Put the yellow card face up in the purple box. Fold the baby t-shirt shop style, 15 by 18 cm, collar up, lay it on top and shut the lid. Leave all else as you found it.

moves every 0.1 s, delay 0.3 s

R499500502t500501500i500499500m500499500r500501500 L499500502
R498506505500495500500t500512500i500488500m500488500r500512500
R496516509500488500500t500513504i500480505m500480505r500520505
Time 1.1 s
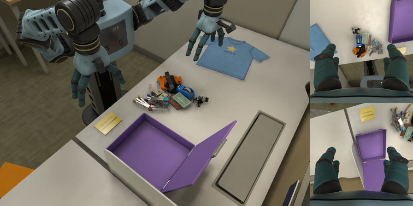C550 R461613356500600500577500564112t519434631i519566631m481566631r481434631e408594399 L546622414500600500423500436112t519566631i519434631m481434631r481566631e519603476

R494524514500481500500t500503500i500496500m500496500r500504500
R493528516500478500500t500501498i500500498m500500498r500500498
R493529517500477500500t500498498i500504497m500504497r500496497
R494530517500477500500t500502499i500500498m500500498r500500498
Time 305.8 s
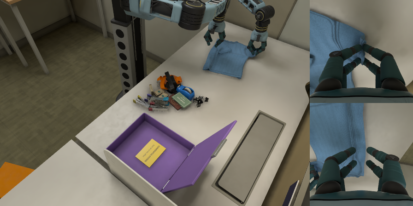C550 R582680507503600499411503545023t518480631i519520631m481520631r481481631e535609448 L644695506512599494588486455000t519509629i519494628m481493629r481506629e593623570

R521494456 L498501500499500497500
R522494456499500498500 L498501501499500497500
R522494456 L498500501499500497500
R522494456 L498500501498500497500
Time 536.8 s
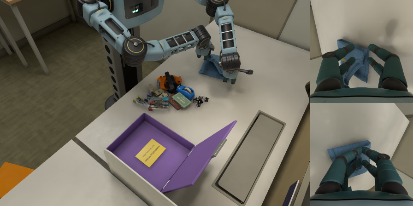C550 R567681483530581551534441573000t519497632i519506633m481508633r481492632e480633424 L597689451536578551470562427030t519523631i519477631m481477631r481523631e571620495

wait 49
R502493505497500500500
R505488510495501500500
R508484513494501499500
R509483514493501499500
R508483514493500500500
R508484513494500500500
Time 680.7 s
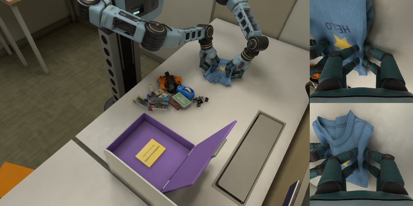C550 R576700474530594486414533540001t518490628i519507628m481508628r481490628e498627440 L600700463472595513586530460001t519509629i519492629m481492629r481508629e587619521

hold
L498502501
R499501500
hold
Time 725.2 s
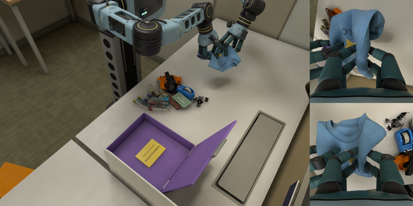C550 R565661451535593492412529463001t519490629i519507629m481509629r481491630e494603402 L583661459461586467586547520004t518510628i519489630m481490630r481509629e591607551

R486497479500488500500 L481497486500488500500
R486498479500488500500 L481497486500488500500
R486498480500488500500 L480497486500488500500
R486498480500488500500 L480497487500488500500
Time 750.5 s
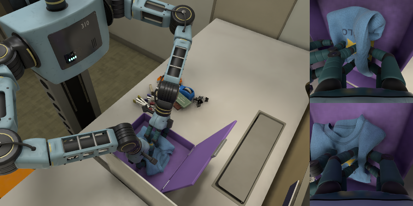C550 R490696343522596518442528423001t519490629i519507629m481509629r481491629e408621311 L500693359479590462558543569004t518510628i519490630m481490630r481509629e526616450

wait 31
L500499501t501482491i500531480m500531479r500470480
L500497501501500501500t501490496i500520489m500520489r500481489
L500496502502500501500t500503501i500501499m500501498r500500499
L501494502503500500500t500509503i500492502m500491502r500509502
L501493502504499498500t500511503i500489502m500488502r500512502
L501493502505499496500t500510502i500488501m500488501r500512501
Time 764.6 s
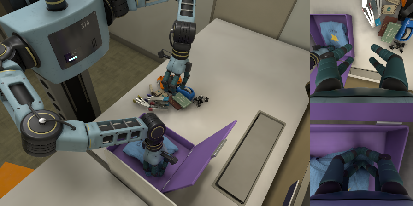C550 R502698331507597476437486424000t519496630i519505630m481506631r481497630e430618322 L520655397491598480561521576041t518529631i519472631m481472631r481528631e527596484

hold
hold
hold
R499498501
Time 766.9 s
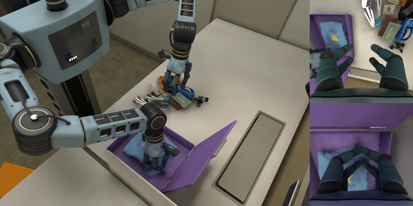C550 R503687332508597476437486424000t519493630i519506630m481507630r481494630e429612320 L520655397491598480561521576041t518529631i519472631m481472631r481528631e527596484

R499497502503500499500t500465494i500540494r500460494
R499497502503500500500i500518494m500519494r500481494
R499496502504499500500t500496498m500506497r500494497
R499496501504499500500
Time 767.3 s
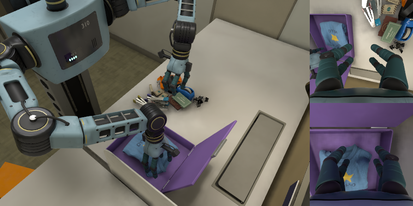C550 R503686333509597479437489423086t519448636i519550637m481549637r481451637e428612320 L520655397491598480561521576041t518529631i519472631m481472631r481528631e527596484

R499496501504499499500t500501500i500500499m500500499r500500499
R499496502503500499500
R499496502503500499500
R499496502503500500500
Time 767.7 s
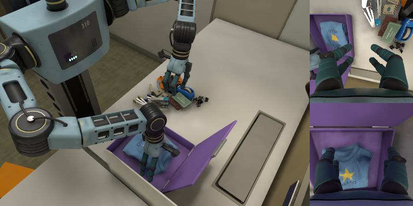C550 R503685333509598483438492422112t519432631i519567631m481567632r481433632e428612319 L520655397491598480561521576041t518529631i519472631m481472631r481528631e527596484

R499497502503499500500t500501500i500499500m500499500r500501500
R500497502504499500500
R500496501
R499496501504500499500
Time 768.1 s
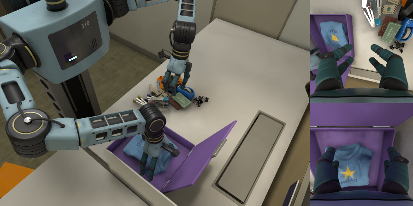C550 R503684334510599487438496422112t519433631i519567631m481567631r481433631e427612318 L520655397491598480561521576041t518529631i519472631m481472631r481528631e527596484

R499497501
R499499501503500500500
R499500501503500500500
R499500501503499500500
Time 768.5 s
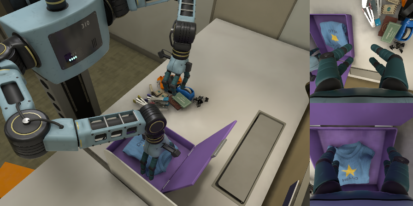C550 R503683335510599491438499421112t519434631i519566631m481566631r481434631e426612318 L520655397491598480561521576041t518529631i519472631m481472631r481528631e527596484

R498500501503500499500
R498501502503500499500
R498501502503500499500
R499501501503500500500
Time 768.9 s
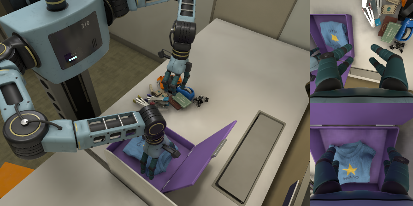C550 R503683335510599495438502421112t519434631i519566631m481566631r481434631e425613318 L520655397491598480561521576041t518529631i519472631m481472631r481528631e527596484

R499500501503500500500
R499500501
R498501501502499500500
R498501501503499500500
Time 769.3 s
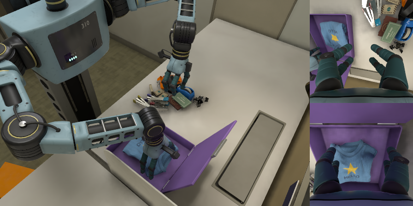C550 R503683335511599498439505421112t519434631i519566631m481566631r481434631e424613317 L520655397491598480561521576041t518529631i519472631m481472631r481528631e527596484

hold
R499500501503500499500
R499501501503500499500
R499501501503500499500
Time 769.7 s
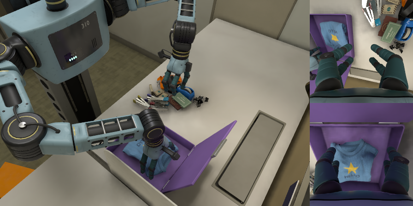C550 R503684336511599501439507421112t519434631i519566631m481566631r481434631e424614317 L520655397491598480561521576041t518529631i519472631m481472631r481528631e527596484

R498501501503500500500
R498500501503500500500
R499500501
R499500501502500499500
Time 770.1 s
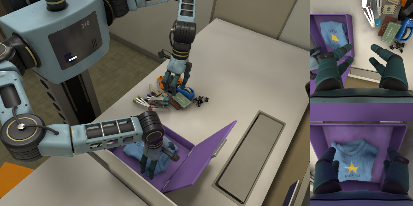C550 R503684336511599505439511421112t519434631i519566631m481566631r481434631e423615316 L520655397491598480561521576041t518529631i519472631m481472631r481528631e527596484

R499502501502500499500
R498504500
R498506499
R497506499
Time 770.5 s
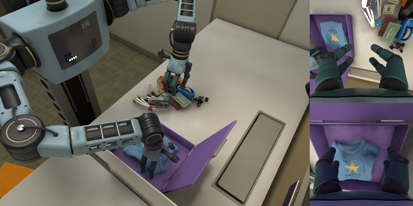C550 R503684336511599508439513422112t519434631i519566631m481566631r481434631e423615316 L520655397491598480561521576041t518529631i519472631m481472631r481528631e527596484

R497507499
R498507499
R498506499
hold
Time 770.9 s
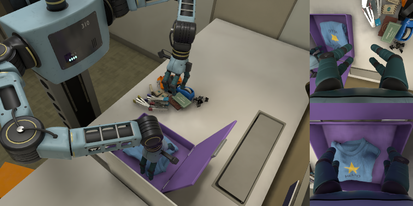C550 R503686336512599509439514422112t519434631i519566631m481566631r481434631e422616316 L520655397491598480561521576041t518529631i519472631m481472631r481528631e527596484

hold
hold
hold
R499502500
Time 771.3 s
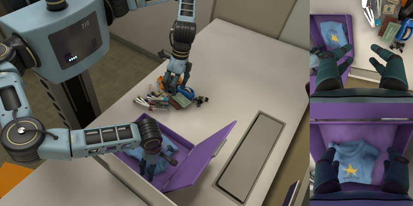C550 R502688336512599509439514422112t519434631i519566631m481566631r481434631e422617316 L520655397491598480561521576041t518529631i519472631m481472631r481528631e527596484

R499504500
R499506500
R499506500
R499507501
R499507501
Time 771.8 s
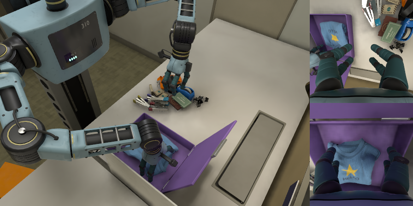C550 R502689336512599509439514422112t519434631i519566631m481566631r481434631e422618316 L520655397491598480561521576041t518529631i519472631m481472631r481528631e527596484

R499507500
R499507500
R499507500
R499506500
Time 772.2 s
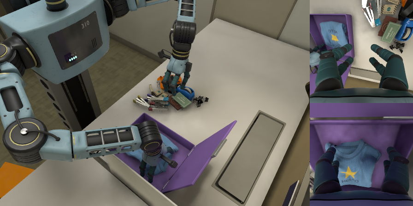C550 R502692336512599509439514422112t519434631i519566631m481566631r481434631e422619317 L520655397491598480561521576041t518529631i519472631m481472631r481528631e527596484

R499506500
R498506500
R498506500
R499504500
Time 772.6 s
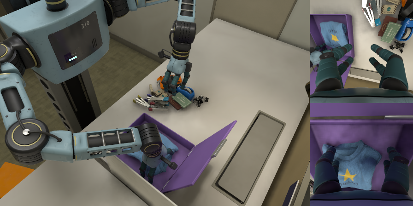C550 R502694336512599509439514422112t519434631i519566631m481566631r481434631e423620317 L520655397491598480561521576041t518529631i519472631m481472631r481528631e527596484

R499502500
hold
hold
hold
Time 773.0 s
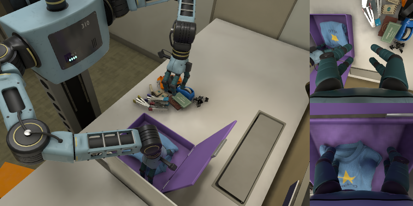C550 R502696336512599509439514422112t519434631i519566631m481566631r481434631e423621317 L520655397491598480561521576041t518529631i519472631m481472631r481528631e527596484

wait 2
R499500501
R499501501
hold
R499501500t500501501i500497501m500498501r500503501
R500500501t500507502i500489503m500489503r500511503
Rt500503500i500497500m500497500r500503500
R501500502501500500500t500509503i500485504m500485504r500515504
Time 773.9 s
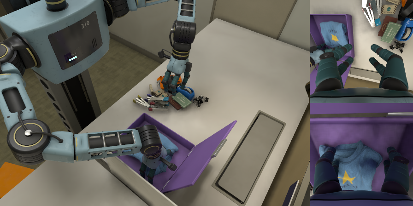C550 R502697336512599509439514422112t519434631i519566631m481566631r481434631e423621318 L520655397491598480561521576041t518529631i519472631m481472631r481528631e527596484

R501500503t500516503i500474503m500472504r500526503
R501500503501500499500t500527502i500459500m500457501r500541500
R501500504t500518501i500471499m500464501r500529499
R502501504t500516498i500476495m500465496r500524495
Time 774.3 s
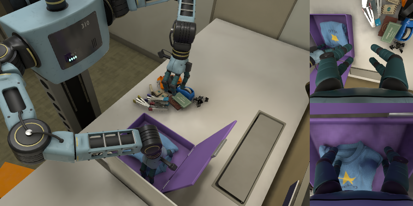C550 R503697336512599509439514422102t519440633i519558633m481561632r481441633e423621318 L520655397491598480561521576041t518529631i519472631m481472631r481528631e527596484

R502500503t500511497i500485494m500478493r500516494
R501499503501500499500t500499498i500502498m500499497r500498498
R500498503t500505498i500505499m500504499r500495499
R500499502501500499500t500492498i500522500m500521500r500478500
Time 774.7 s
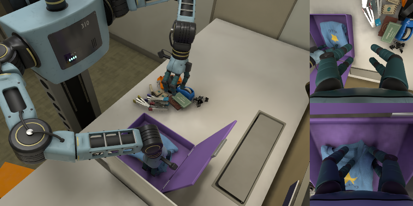C550 R503697337512599509439515422041t519465635i519521634m481525635r481478634e424622318 L520655396491598480561521576041t518529631i519472631m481472631r481528631e527596484

R501499502501500499500t500501498i500512500m500511500r500489500
R501500502t500488499i500519500m500519500r500481500
R501499503t500496500i500507500m500507500r500493500
R501499502501500499500t500485500i500516500m500516500r500484500
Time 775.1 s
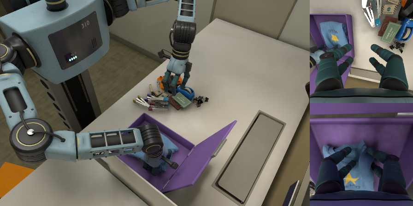C550 R504697338513599510439516422038t519469632i519523631m481524631r481476631e424622318 L520655397491598480561521576041t518529631i519472631m481472631r481528631e527596484

R501499502t500494500i500507500m500507500r500493500
R501500502t500492500i500509500m500509500r500491500
Rm500504499
hold
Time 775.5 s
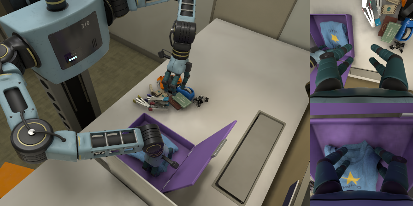C550 R505697338514598511440517422064t519459632i519539631m481539632r481461632e424622319 L520655397491598480561521576041t518529631i519472631m481472631r481528631e527596484

R499500501m500502499
Rm500501500
hold
hold
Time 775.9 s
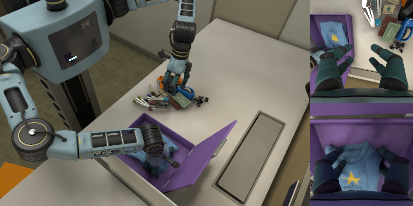C550 R505697339514598512440518422080t519452632i519548632m481547631r481452632e425622319 L520655397491598480561521576041t518529631i519472631m481472631r481528631e527596484

R498497499t500498499i500503499m500503500r500497499
R497495498500499500500t500495499i500505499m500507500r500495499
R496494496t500496500i500505500m500506500
R496493496t500495500i500505500m500505500r500495500
R495492495i500504500m500503500r500496500
R495491495t500496500i500504500m500503500r500495500
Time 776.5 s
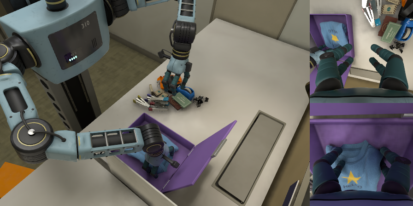C550 R505696339514598512440518422086t519449631i519551631m481552631r481449631e424622319 L520655397491598480561521576041t518529631i519472631m481472631r481528631e527596484

R496490496r500497500
R496488497m500502500
R497487498
R497486498
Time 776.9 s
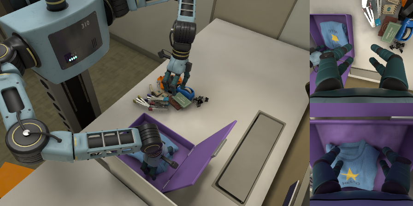C550 R503693337514598512440518422096t519444631i519556631m481556631r481444631e423621317 L520655397491598480561521576041t518529631i519472631m481472631r481528631e527596484

R498485499
R499483500499500501500
R499482501
R500481501498500502500
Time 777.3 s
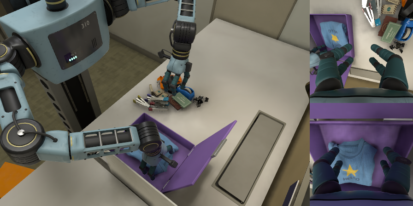C550 R503689336514598512440518422098t519443631i519557631m481557631r481443631e421619316 L520655397491598480561521576041t518529631i519472631m481472631r481528631e527596484

R500481500
R499482500
R499487500499500501500
hold
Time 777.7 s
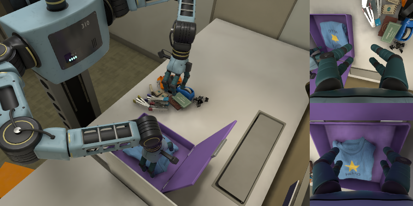C550 R503683336512599510440516421098t519443631i519557631m481557631r481443631e421616316 L520655397491598480561521576041t518529631i519472631m481472631r481528631e527596484

hold
hold
R500486500500506498500t500506500i500494500m500494500r500506500 L500497504t500506500i500494500m500494500r500506500
R500473500501511496500t500512500i500488500m500488500r500512500 L500495508t500509500i500490500m500490500r500510500
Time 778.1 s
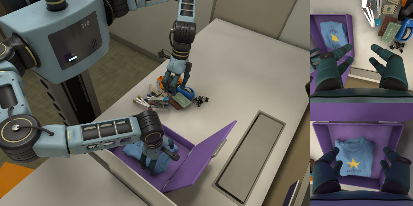C550 R503679336511599509440514421098t519443631i519557631m481557631r481443631e422614316 L520655397491598480561521576041t518529631i519472631m481472631r481528631e527596484

R501463500501516494500t500512500i500488500m500488500r500512500 L501494510501500499500
R501460501502517494500t500512500i500488500m500489500r500512500 L501494511
R501460500502517494500t500512500i500488500m500489500r500512500 L502494511
R501461500502517495500t500512500i500488500m500488500r500512500 L502494511
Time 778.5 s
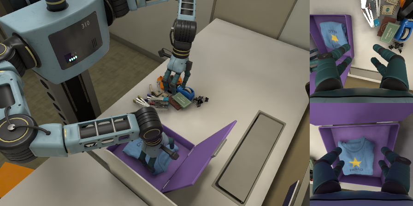C550 R503674336515599509434516426083t519451631i519550631m481550631r481450631e421612315 L520655398491598480561521576053t518535631i519466631m481466631r481534631e527596485

R503464499501517494500t500510500i500488500m500488500r500511500 L502495511501500499500
R504468500501518494500t500505500i500495500m500495500r500505500 L502495511
R505471500501519494500t500503500i500495500m500495500r500505500 L502494511
R505473500502520494500t500506499i500491499m500490499r500510499 L502494511
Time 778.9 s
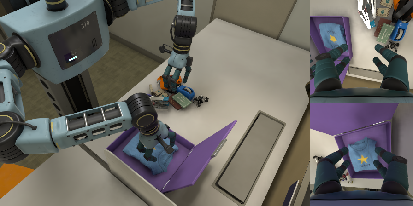C550 R504661336523597507422523442055t519465631i519536631m481537631r481464631e417607313 L521653402492598481561520576059t518537631i519462631m481462631r481538631e526596488

R505473500502519493500t500501500i500498500m500497500r500502500 L502494511501500499500
R505473500501519493500 L502494510
R505473499501519494500 L502494510
R506473500501520494500 L502494511
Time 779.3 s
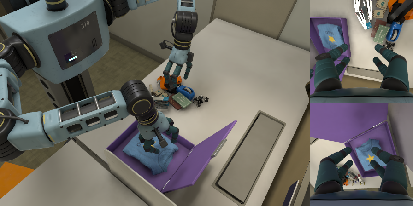C550 R506651335531595502413529461040t519472631i519528631m481528631r481472631e416604312 L522651405492598482561519577059t518537631i519462631m481462631r481538631e525596492

R506474500501520494500 L502495511501499500500
R506473500501519493500e503486503 L502494511
R505473500501519493500 L502494511501500499500
R506473499501519493500 L502494511501500499500
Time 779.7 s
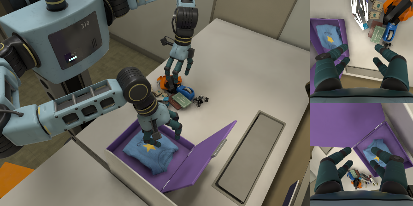C550 R509641335538592495409536482044t519470631i519530631m481529631r481470631e416600312 L523649409493598482561518577059t518537631i519462631m481462631r481538631e523597495

R509477497502519494500 L501494510501500499500
R513480493502519494500 L502494510
R516483490501518494500 L502494511501500499500
R517484489501518494500 L502495511
